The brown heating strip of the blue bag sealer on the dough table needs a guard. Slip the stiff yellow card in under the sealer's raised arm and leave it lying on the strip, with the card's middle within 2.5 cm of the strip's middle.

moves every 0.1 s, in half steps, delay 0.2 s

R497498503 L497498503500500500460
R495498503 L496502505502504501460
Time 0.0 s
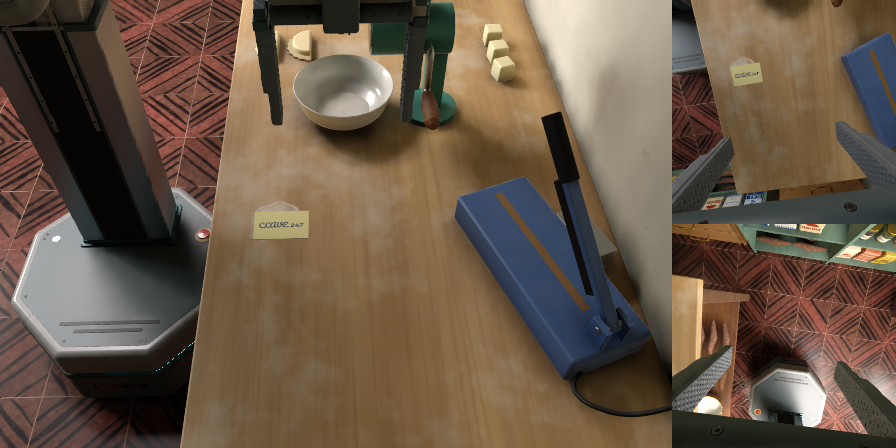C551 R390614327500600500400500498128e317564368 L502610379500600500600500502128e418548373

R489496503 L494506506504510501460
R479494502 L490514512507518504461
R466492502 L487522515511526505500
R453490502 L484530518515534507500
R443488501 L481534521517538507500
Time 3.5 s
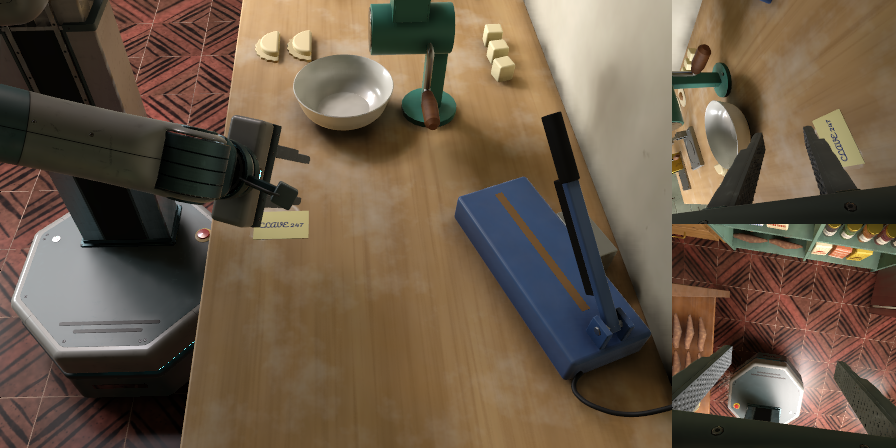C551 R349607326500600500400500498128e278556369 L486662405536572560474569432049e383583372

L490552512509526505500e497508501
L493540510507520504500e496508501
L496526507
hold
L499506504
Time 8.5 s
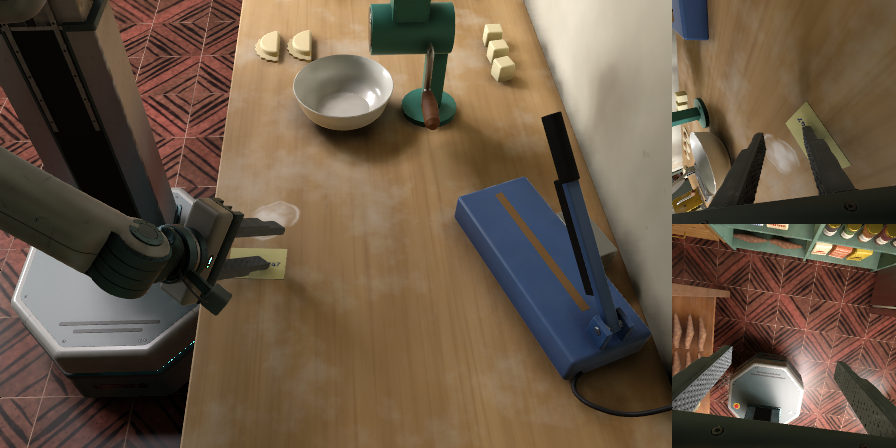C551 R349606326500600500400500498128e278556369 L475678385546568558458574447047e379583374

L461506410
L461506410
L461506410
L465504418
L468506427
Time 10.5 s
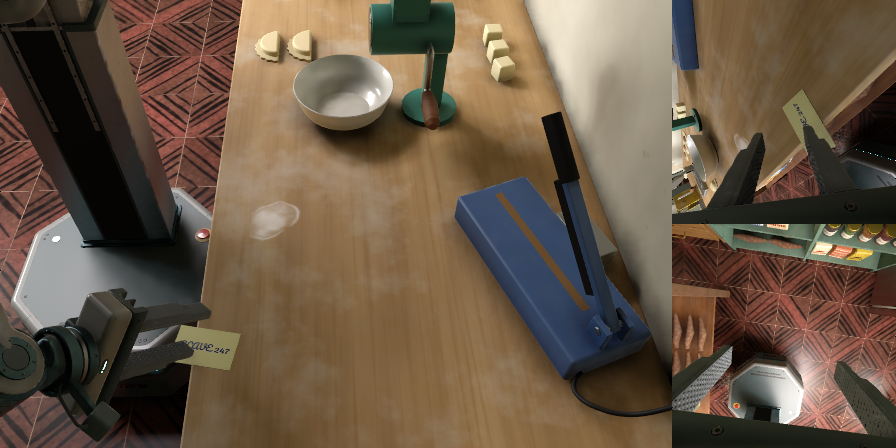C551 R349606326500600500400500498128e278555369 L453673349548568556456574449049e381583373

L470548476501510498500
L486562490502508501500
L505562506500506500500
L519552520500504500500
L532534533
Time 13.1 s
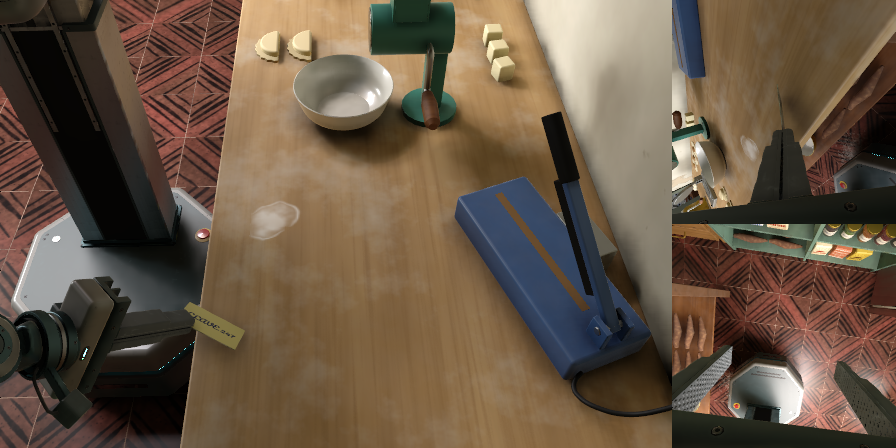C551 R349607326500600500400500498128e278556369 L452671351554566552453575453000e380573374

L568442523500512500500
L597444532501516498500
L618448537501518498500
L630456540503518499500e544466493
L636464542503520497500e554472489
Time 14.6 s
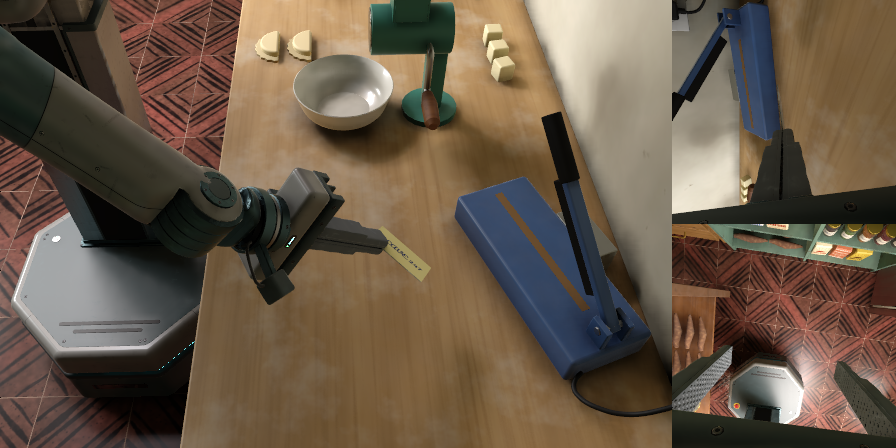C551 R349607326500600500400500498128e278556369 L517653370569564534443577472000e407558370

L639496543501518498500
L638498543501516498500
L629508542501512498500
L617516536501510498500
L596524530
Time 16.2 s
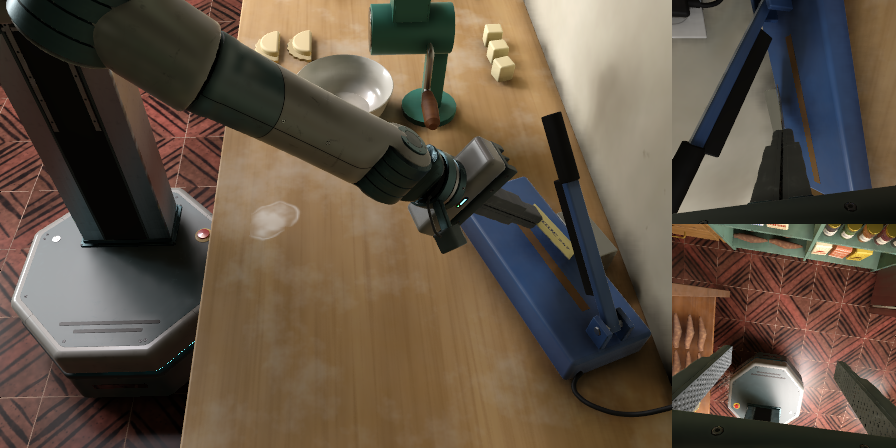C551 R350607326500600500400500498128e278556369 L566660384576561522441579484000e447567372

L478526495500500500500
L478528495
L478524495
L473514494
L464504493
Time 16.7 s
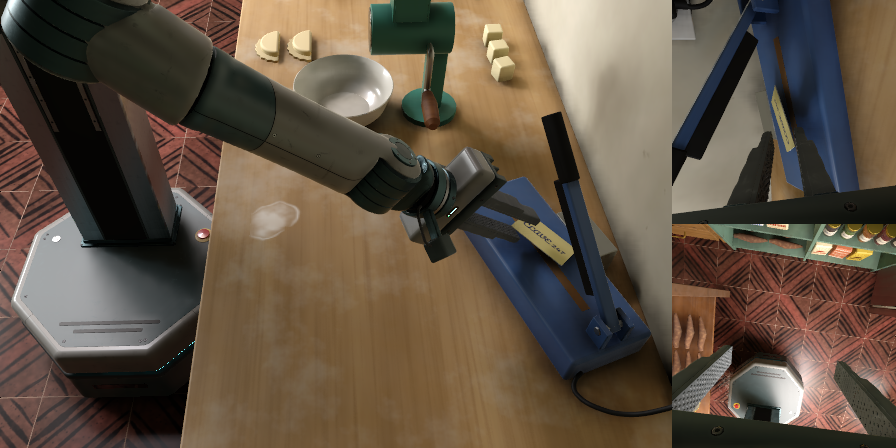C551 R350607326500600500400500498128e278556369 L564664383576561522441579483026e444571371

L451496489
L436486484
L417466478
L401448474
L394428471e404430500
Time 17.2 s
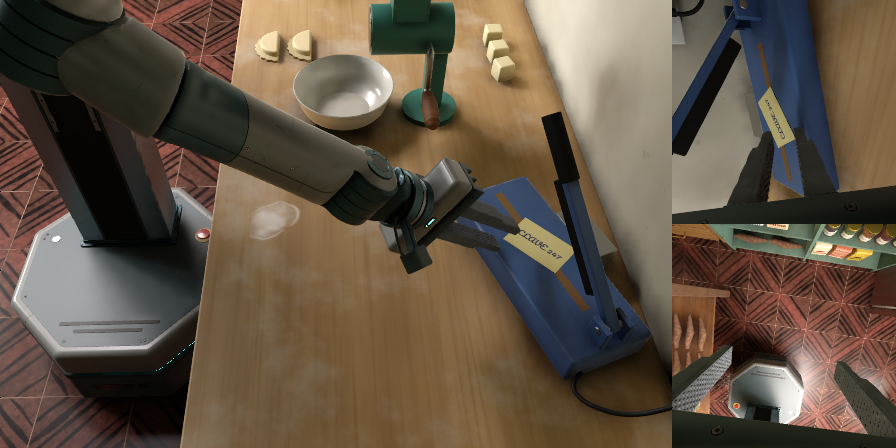C551 R350606326500600500400500498128e278556369 L556665381576561522441579483026e437572370

L393418473e404422506
L407418477
L426428483
L453452490
hold
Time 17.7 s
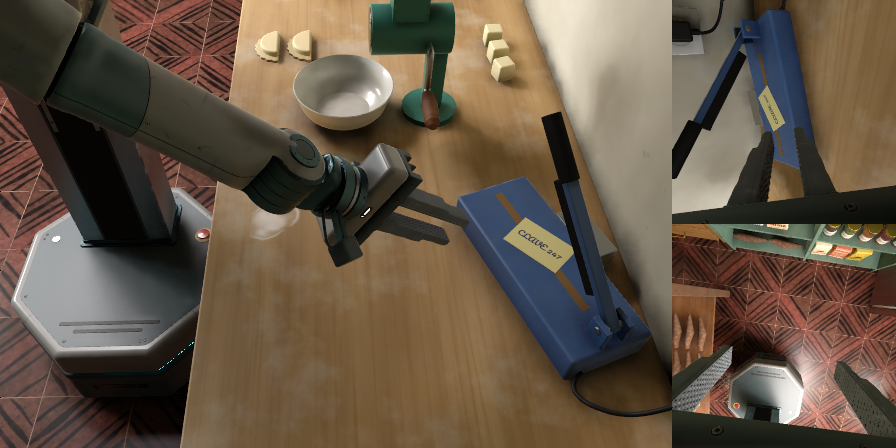C551 R349606326500600500400500498128e278556369 L536653375576561521441579483026e418559369

hold
L497496501
hold
hold
hold
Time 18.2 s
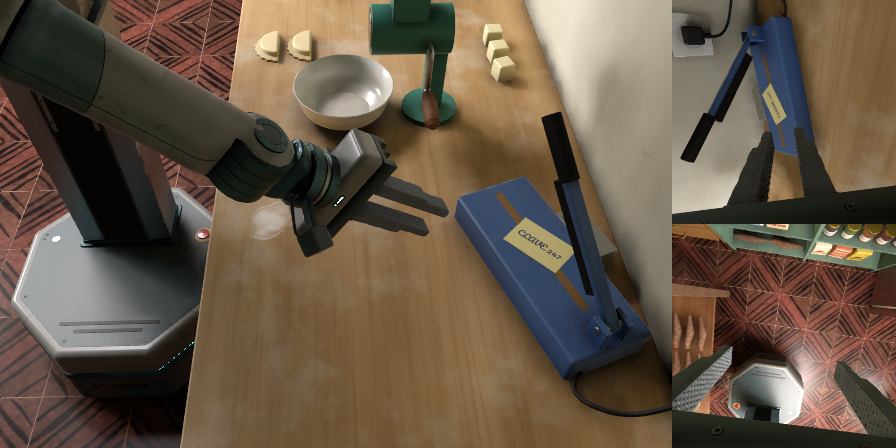C551 R350607326500600500400500498128e278556369 L530647373576561522441579483026e413554371

hold
hold
hold
hold
hold
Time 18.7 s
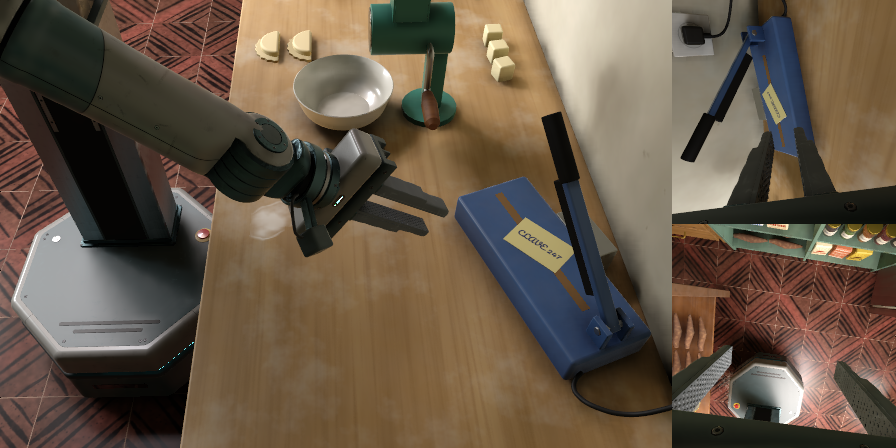C551 R349607326500600500400500498128e278556369 L530647373576561522441579483026e413553371

hold
hold
hold
hold
hold
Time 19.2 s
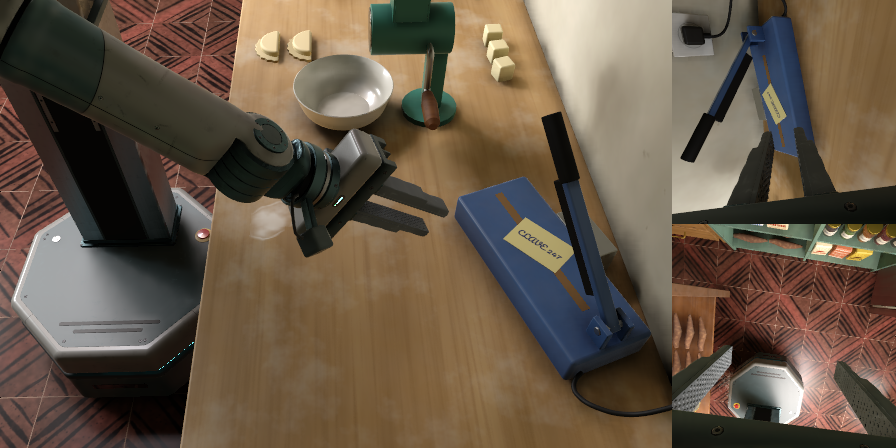C551 R349607326500600500400500498128e278556369 L530647373576561522441579483026e413553371

done
